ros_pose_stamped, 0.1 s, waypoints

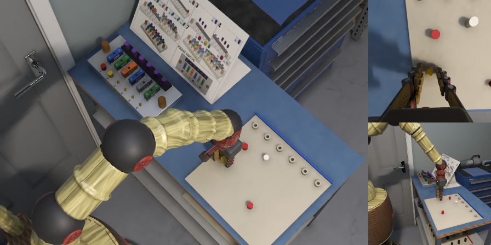R 597 12 35, 1 0 -100, 10 -100 0, 30. Camera 185 -400 1658, 22 33 -92, 80 -60 -3
pose: {position: {x: 0.5973, y: 0.0124, z: 0.0354}, orientation: {x: -0.999, y: -0.049, z: -0.004, w: 0.001}}
gripper: {position: 0.0300}

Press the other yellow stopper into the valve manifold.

pose: {position: {x: 0.5974, y: 0.0129, z: 0.0357}, orientation: {x: -0.999, y: -0.046, z: -0.001, w: -0.002}}
gripper: {position: 0.0001}
